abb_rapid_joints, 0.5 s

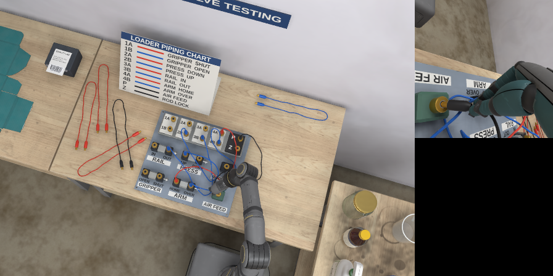R joints 16 17 33 102 30 75 -134, 388 181 99, 17 16 -97, -71 71 0, 0, tips 14 35 106, 14 48 107, 5 37 57. Torso joints 495. Base. Camera 33 139 1957, 28 7 -96, 29 -96 2
MoveAbsJ [16.3,16.5,32.9,102.3,30.2,74.9,-134.3], vmax, fine, tool0;
g_MoveTo 0.0;
Set_thumb [13.5,35.1,105.8];
Set_index [13.6,47.5,106.6];
Set_middle [5.2,36.9,56.5];
Set_torso [494.9];
Set_base [0.0,0.0,0.0];

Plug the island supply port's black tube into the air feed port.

MoveAbsJ [16.3,16.6,32.9,102.4,30.1,74.7,-134.4], vmax, fine, tool0;
Set_thumb [14.3,49.6,101.3];
Set_index [16.3,31.0,101.1];
Set_middle [5.2,37.0,53.9];
Set_base [-0.1,0.0,0.0];
